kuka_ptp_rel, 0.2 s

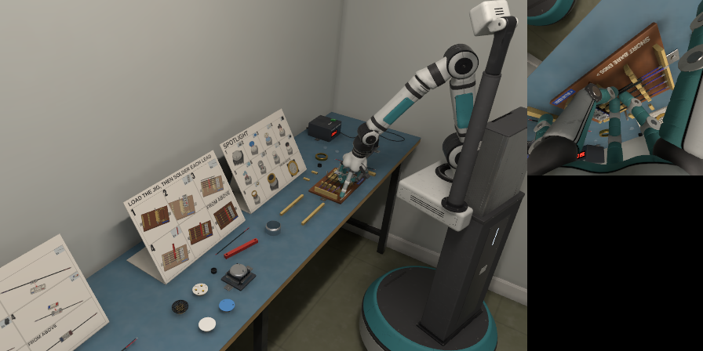R joints -44 7 136 -18 24 44, 377 267 55, 25 7 -96, 93 27 26, 7, tips 0 -6 145, 116 -38 125, 9 11 149, -9 11 148, -109 -35 131. Torso joints 587. Base. Camera -687 1547 1105, 66 -52 -53, -61 -79 1

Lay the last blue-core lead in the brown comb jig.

PTP_REL {A1 -0.43, A2 1.99, A3 -0.17, A4 -2.92, A5 -0.94, A6 3.62}
GRIP(0.0)
